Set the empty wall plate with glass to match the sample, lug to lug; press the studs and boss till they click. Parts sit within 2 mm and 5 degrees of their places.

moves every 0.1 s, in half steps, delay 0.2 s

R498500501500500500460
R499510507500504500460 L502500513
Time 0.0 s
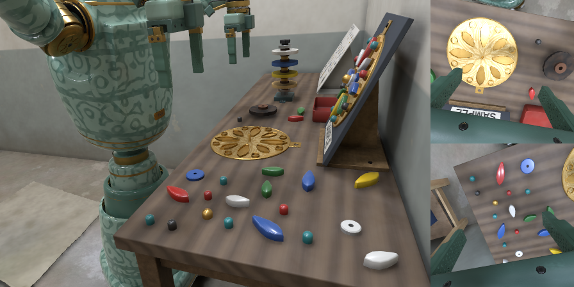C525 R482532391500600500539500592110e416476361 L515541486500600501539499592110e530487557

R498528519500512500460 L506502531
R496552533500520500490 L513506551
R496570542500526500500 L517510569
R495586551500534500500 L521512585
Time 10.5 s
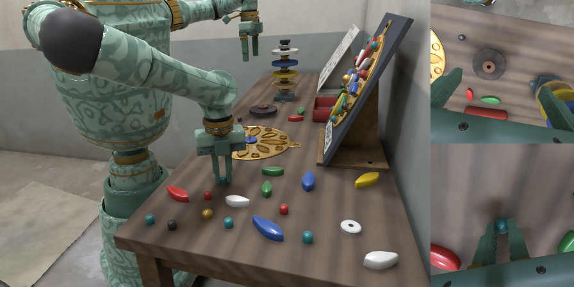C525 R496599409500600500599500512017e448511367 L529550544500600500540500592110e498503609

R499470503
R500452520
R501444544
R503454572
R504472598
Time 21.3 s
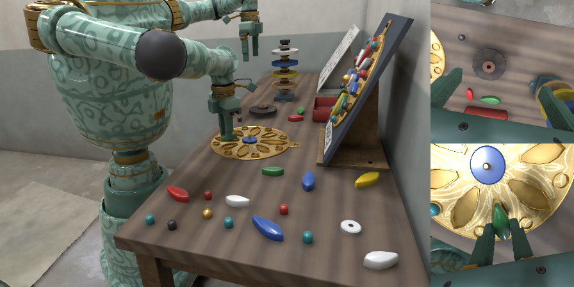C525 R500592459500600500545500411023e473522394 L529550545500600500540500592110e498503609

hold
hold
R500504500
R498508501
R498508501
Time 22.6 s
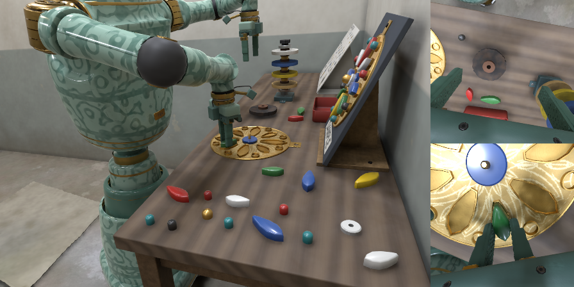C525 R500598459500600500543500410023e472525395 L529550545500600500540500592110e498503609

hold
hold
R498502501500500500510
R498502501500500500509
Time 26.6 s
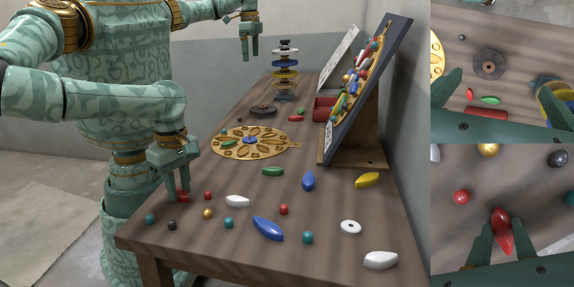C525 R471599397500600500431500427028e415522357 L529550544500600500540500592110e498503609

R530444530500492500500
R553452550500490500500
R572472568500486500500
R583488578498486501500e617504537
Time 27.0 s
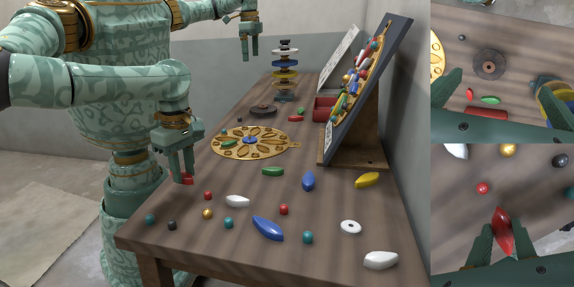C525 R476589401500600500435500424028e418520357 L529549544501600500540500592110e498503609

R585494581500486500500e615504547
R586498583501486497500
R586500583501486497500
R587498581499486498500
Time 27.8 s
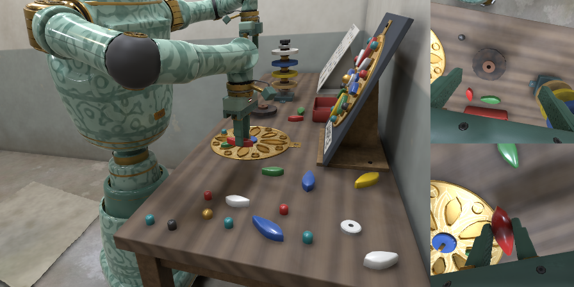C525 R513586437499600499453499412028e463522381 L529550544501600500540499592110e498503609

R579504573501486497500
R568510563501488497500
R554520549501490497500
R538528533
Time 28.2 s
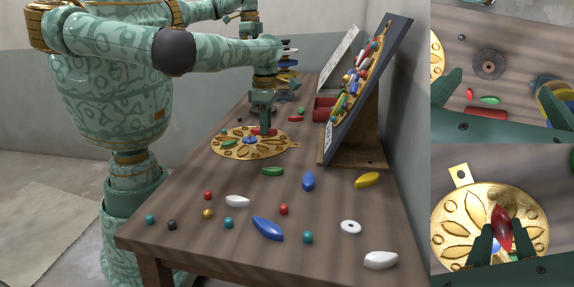C525 R530587455499600500462500407028e477521403 L529550545500600500540499592110e498503609

R521530517498496496500
R509522505
R502510499
hold
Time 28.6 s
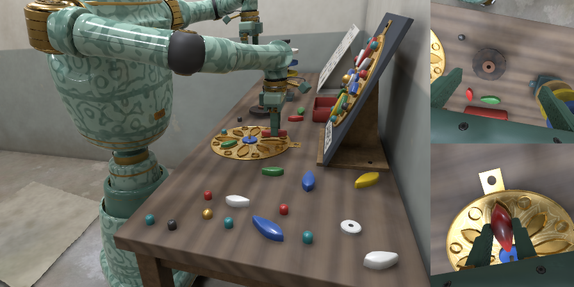C525 R537593461500600500467500406028e481524417 L529550545500600500540500592110e498503609

hold
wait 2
R498500501504500503500
R495502503505502506500
R494504501505502506500
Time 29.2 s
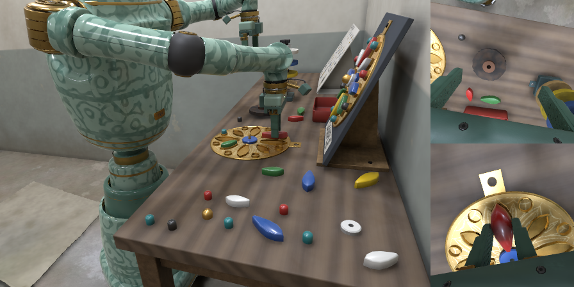C525 R537594461500600500467500406028e481525418 L529550545500600500540500592110e498503609

R496506500
R498506501
R500508500
R500508500
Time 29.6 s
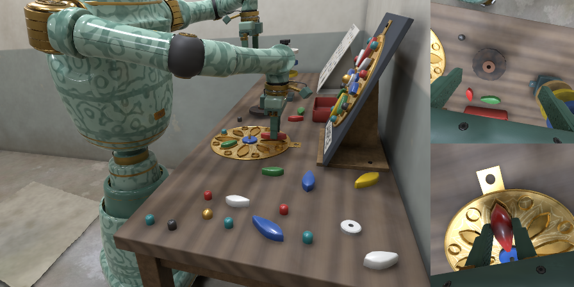C525 R536595462496600503466502406028e481526418 L529550545500600500540500592110e498503609

R499508498
R499508498
R500508500
R498506501
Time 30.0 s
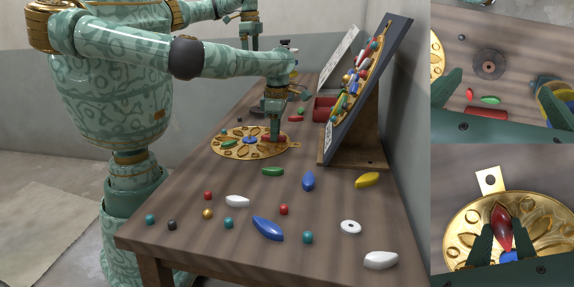C525 R537597462497600503466502406028e481527419 L529550545500600500540500592110e498503609

R499504498
hold
hold
R499500498500500500510
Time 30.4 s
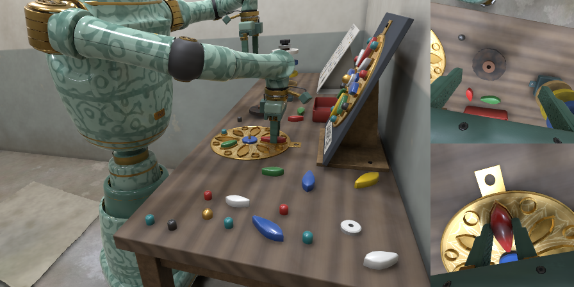C525 R536598462496600503466502406028e481528419 L529550545500600500540500592110e498503609

R499500498500500500508
hold
hold
R500494500
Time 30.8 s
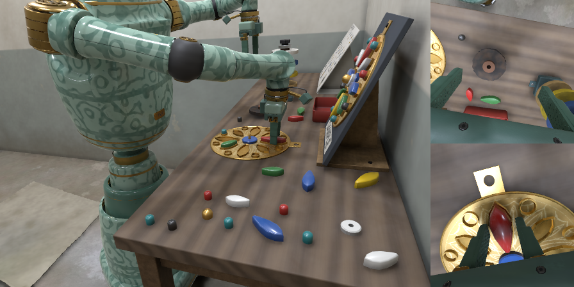C525 R536598461496600503466502406036e481528419 L529550544500600500540500592110e498503609

R499478498
R498460492500498500500
R494454463499496498500
R488456433499492498500
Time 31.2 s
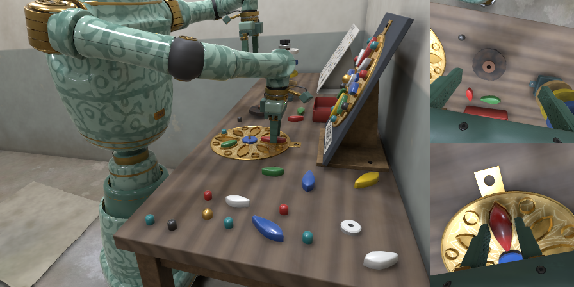C525 R537596461496600503466502406036e481527418 L529550544500600500540500592110e498503609

R481472405497490499500
R476488388497488499505
R474498384499488498500
R476502389499488498500
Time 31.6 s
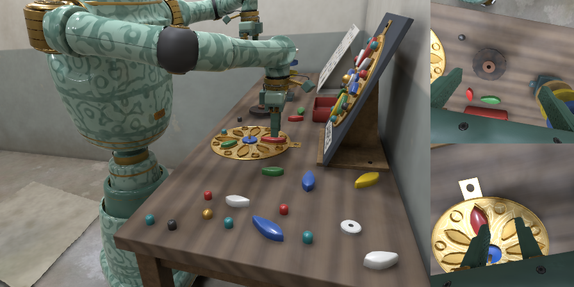C525 R535588448498600502471501404036e478521404 L529550544500600500540500592110e498503609

R480508406497490499500
R483512426498492501500
R490518451500494500500
R493522472
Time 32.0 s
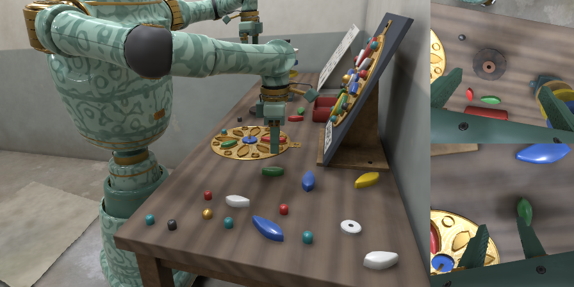C525 R530588424500600500480500402041e469519387 L529550544500600500540500592110e498503609

R496516486
hold
hold
hold
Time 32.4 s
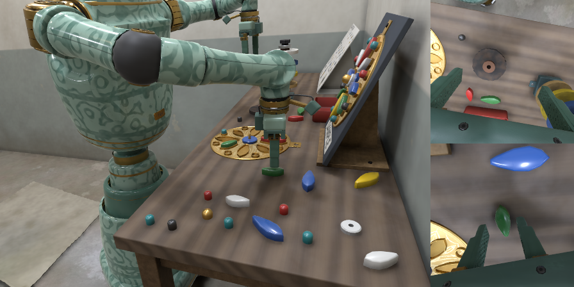C525 R529593416500600501482501402041e466521384 L529550544500600500540500592110e498503609

hold
hold
R498496501
hold
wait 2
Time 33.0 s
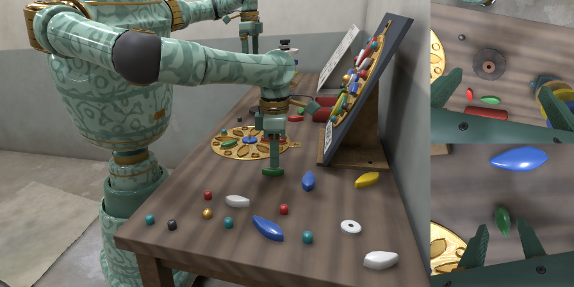C525 R529592416500600500482500402041e466521384 L529550544500600500540500592110e498503609

R500512500
R498526501
R498528501
R498524501
R500516500
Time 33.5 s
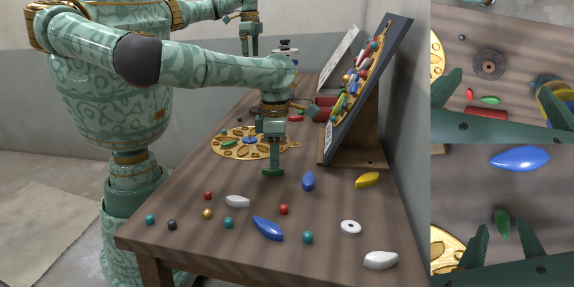C525 R529595417500600501482500402041e466522384 L529550544500600500540500592110e498503609

R499510498497500499476
hold
R498500501500500500500
hold
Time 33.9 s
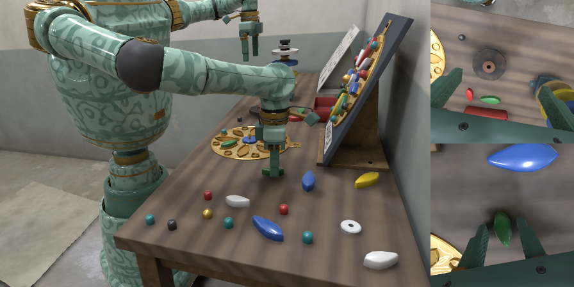C525 R529599416500600500482500402040e466524385 L529550544500600500540500592110e498503609

R500496500500498500500
R499476503500490500500
R496454511500478500500e498480492
R491444533500458500500e503470496
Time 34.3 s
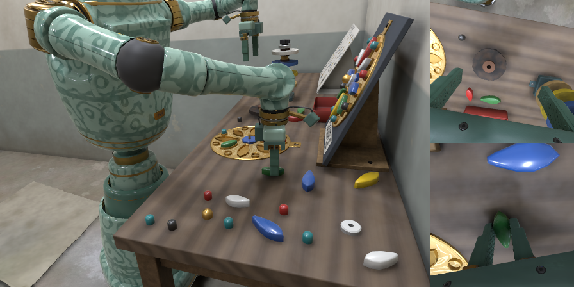C525 R528599417500600500484500401023e466524385 L529550544500600500540500592110e498503609

R484448559501436502500
R480464580501426502500
R477482591501424502500
R474494594501422502500
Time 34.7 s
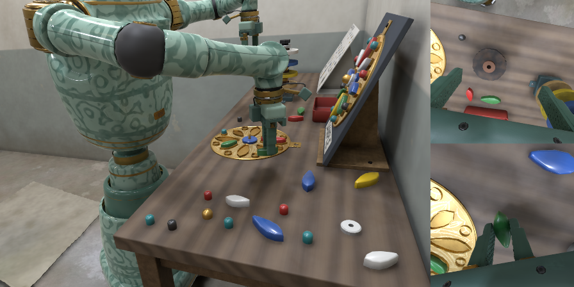C525 R526588426500600500522500402023e467518385 L529550544500600500540500592110e498503609

R474498594500422500500
R474500594500424500500
R475498596503424501500
R476498595503424501500
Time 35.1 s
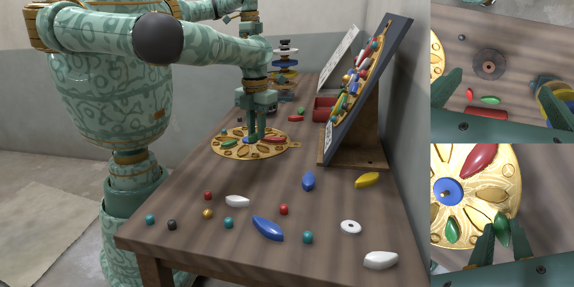C525 R521586444500600499568500427023e473514393 L529550544500600500540500592110e498503609

R476498593500424500500
R474500594500424500500
R475504592500424500500
R478512584500430500500
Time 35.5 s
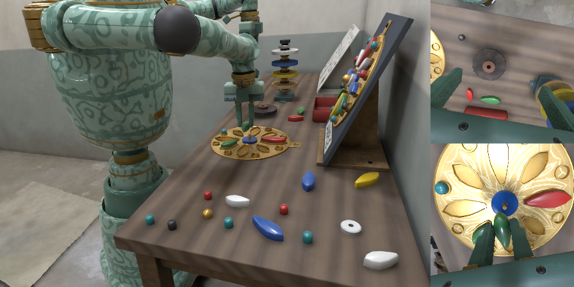C525 R514586467500600499599500484023e479512405 L529550544500600500540500592110e498503609

R481522571500438500500
R488528545503454501500
R493528523502470499500
R497518508502486499500
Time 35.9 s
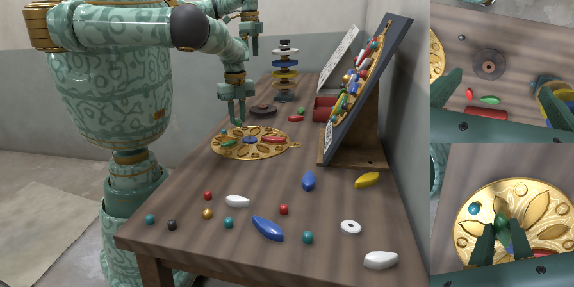C525 R509590485500600499594500535023e484512420 L529550545500600500540500592110e498503609

R498506501500496500500
hold
hold
hold
hold
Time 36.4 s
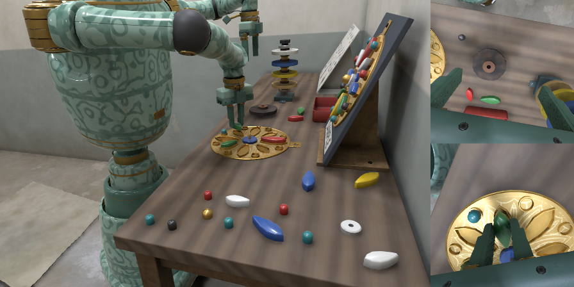C525 R509594486500600500590500544023e484515423 L529550545500600500540500592110e498503609

hold
R499498498
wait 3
R500502500
R502506499500498500500
R502508499
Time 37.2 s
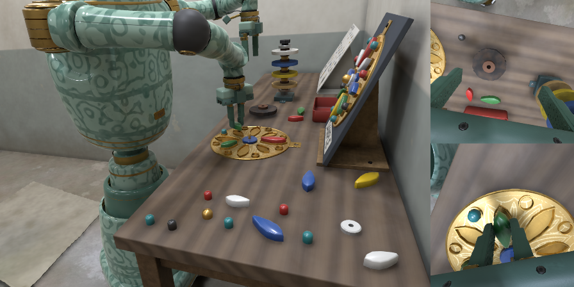C525 R509594486500600500590500544023e484514423 L529550545500600500540500592110e498503609

R500508500
R500508500
R497506499
R497506499
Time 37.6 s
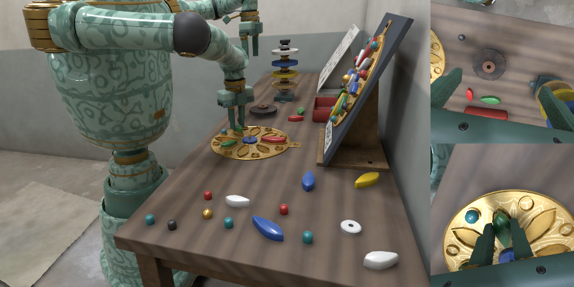C525 R509596486500600500590500544023e484515423 L529550545500600500540500592110e498503609

R500506500
R500508500
R498508501e497512499
R498506501e499512498
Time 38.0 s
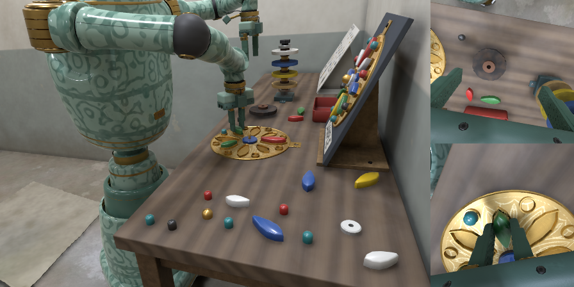C525 R509597486500600500590500544023e484517423 L529550544500600500540500592110e498503609

hold
hold
hold
hold
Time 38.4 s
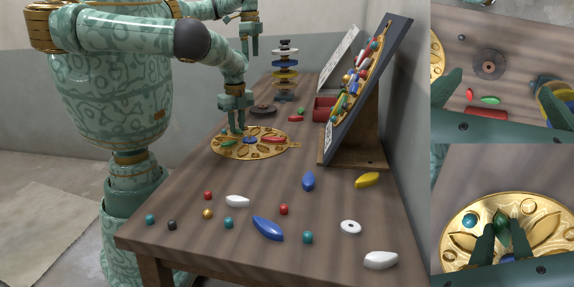C525 R509599486500600500590500544023e483518423 L529550545500600500540500592110e498504609

R500500500500500500510
R500500500500500500509
hold
hold
R497486499
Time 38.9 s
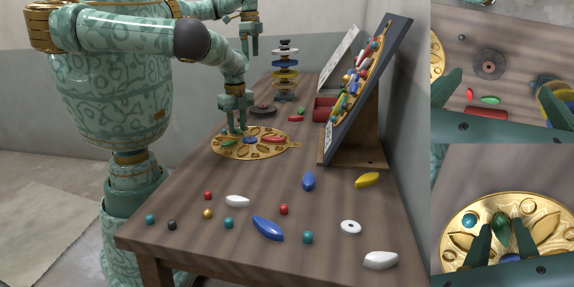C525 R509599486500600500590500544032e483519423 L529550545500600500540500592110e498503609

R496464495
R488450475500504500500
R473452442500510500500
R457466414500514500503
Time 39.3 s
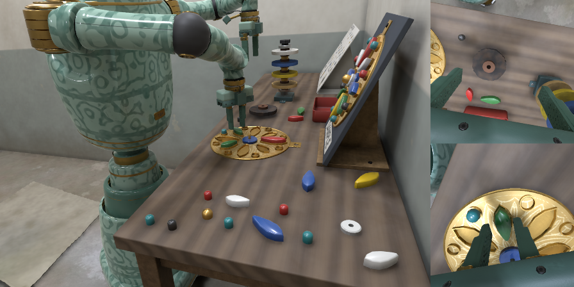C525 R509593485500600500590500544032e484516422 L529550545500600500540500592110e498503609

R448484394501514502500
R443496385499516503500
R442500382499516503500
R441500380499516503500
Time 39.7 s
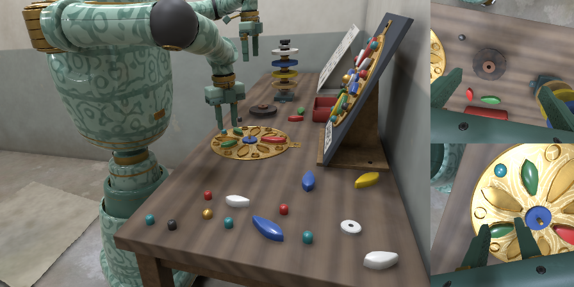C525 R500587465501600500594499535035e479509403 L529550544500600500540500592110e498503609

R439500381498516501500e414494397
R440500382498516501500
R440500382499516503500
R441502380499516503500
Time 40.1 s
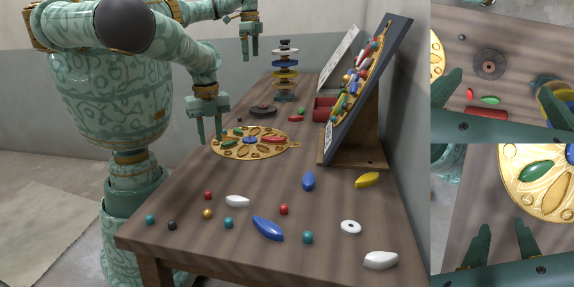C525 R488587439501600500597499523035e463507379 L529549544500600500540500592110e498503609

R441502380498516501500
R440500382498516501500
R440500382499516503500
R443502383499516503500
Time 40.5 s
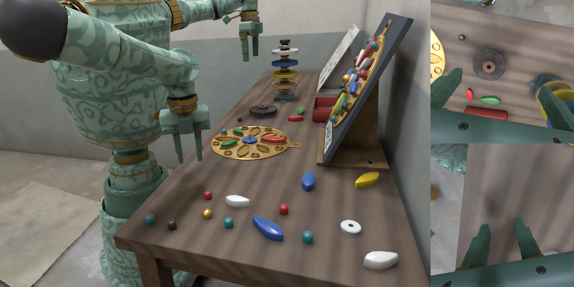C525 R476587413501600500599499511035e438505361 L529550544500600500540500592110e498503609

R444502387498516501500
R450506400498514501500
R458512416498510501500
R468518438498508501500
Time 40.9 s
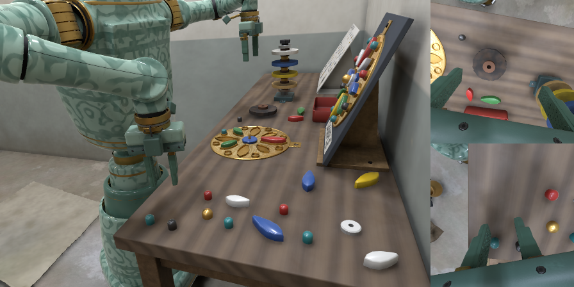C525 R464587388501600500600499500035e408504355 L529550544500600500540500592110e498503609

R479522461499506503500
R489520481499504503500
hold
R499500498
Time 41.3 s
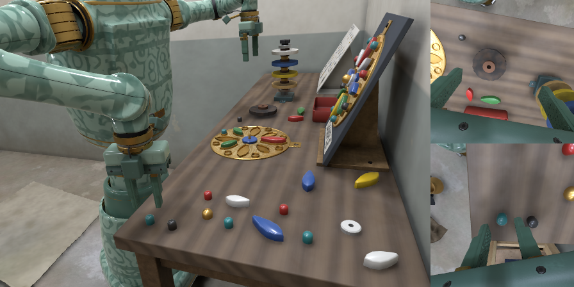C525 R459592376500600501600500494035e396507356 L529550544500600500540500592110e498503609

hold
hold
R499512498
R499524498e502512499
R500526500
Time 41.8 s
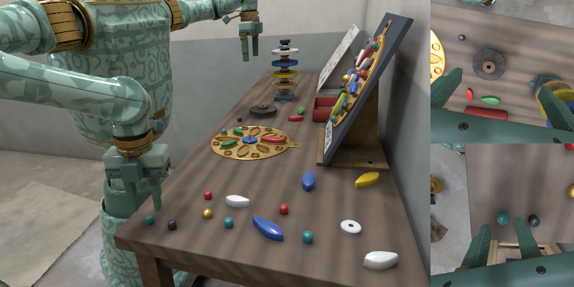C525 R458592376500600500600500494035e396507356 L529550544500600500540500592110e498503609

R498522501
R498516501
R500512500499500498473
hold
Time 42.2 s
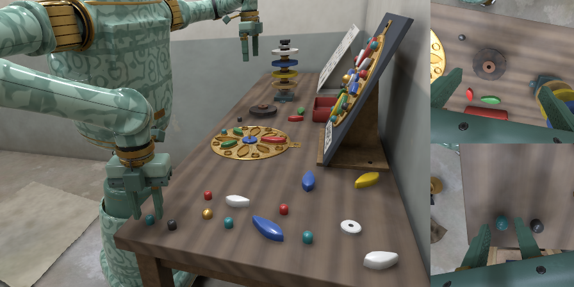C525 R458598375499600500600501494035e397509356 L529550544500600500540500592110e498503609

hold
hold
R500496500
R501478502
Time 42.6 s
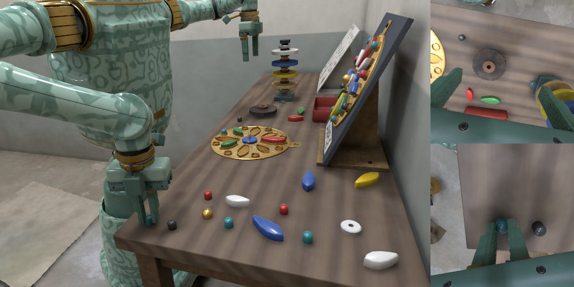C525 R458599375500600500600500494017e398510356 L529550544500600500540500592110e498503609

R502458510
R511446532
R523446558
R534464586
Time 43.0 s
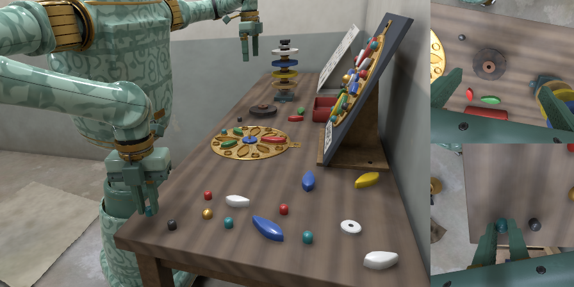C525 R459593377500600500600499494017e396509356 L529550544500600500540500592110e498503609

R541484605
R543494615
R544498616
R544500616
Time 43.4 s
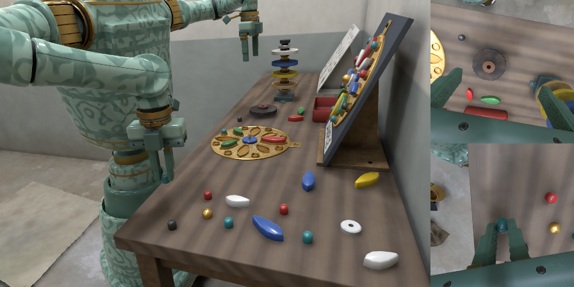C525 R466586397500600499600500494017e410507355 L529550544500600500540499592110e498503609

R544500616e628512541
R544500616
R544500616
R544500616
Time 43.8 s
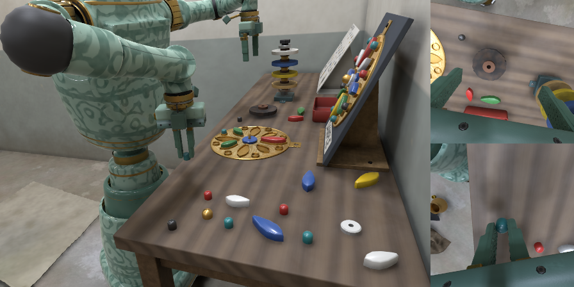C525 R476586423500600499600500494017e438509362 L529550544501600500540499592110e498503609

R544500616
R543502610
R540508603
R531516585
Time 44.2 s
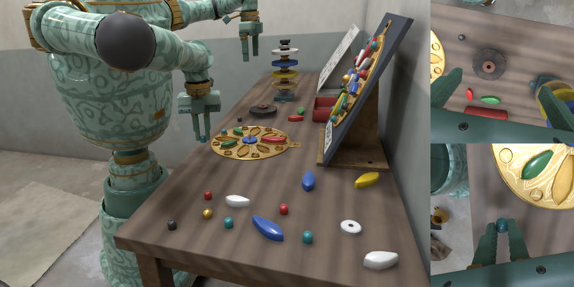C525 R485586448499600499600501494017e462514379 L529550544500600500540499592110e498503609

R524526564
R515530537
R508528516
R504518505
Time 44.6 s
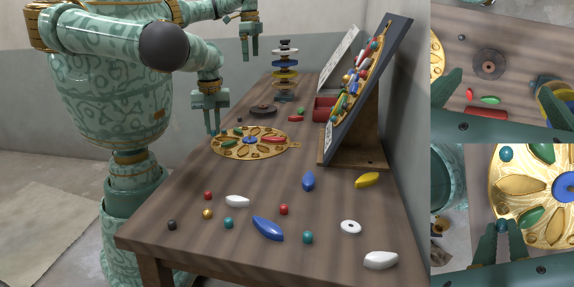C525 R491591465499600499600501494017e474518396 L529550545500600500540500592110e498503609

R501506502
hold
hold
hold
R499504498
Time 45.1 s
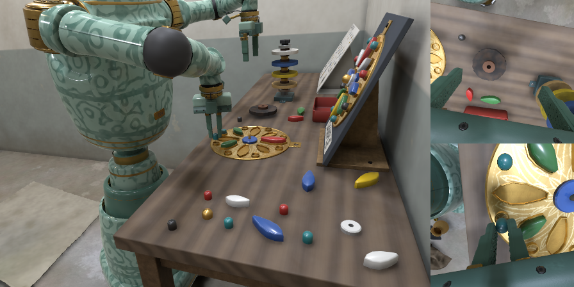C525 R492594466500600500600500494017e475521398 L529550545500600500540500592110e498503609

R499508498
R499510498
R500508500
R500506500
R500506500
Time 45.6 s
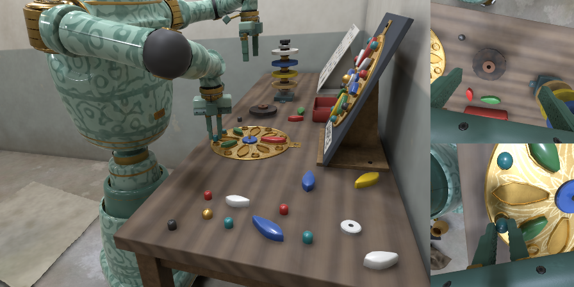C525 R492595466500600500600500494017e475522398 L529550545500600500540500592110e498503609

R500506500
R498508501
R498508501
R499510498
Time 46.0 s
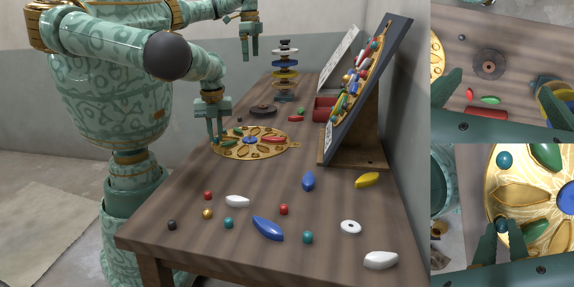C525 R492597466500600500600500494017e475523398 L529550544500600500540500592110e498503609

R499510498
R499514498
R499516498
R499516498
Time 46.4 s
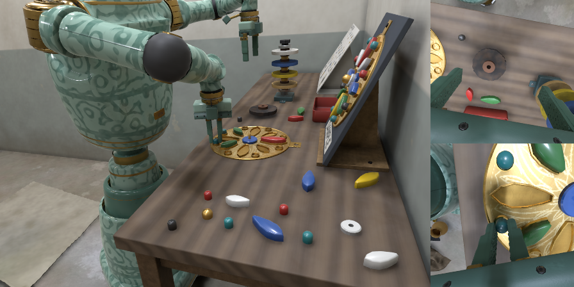C525 R492598466500600500600500494017e475524398 L529549545501600500540500592110e498503609

R499510498
R499504498
R499500498
R499496498
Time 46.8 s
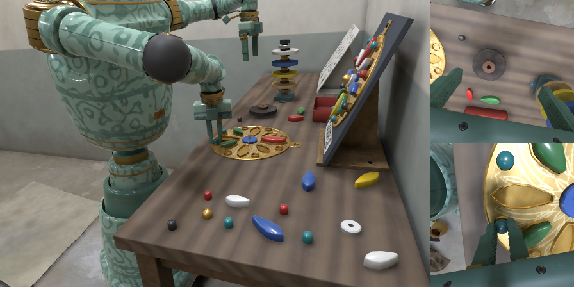C525 R492599466500600500600500494017e475524399 L528550545501600500540500592110e498503609

R499494498
hold
R499492498
hold
hold
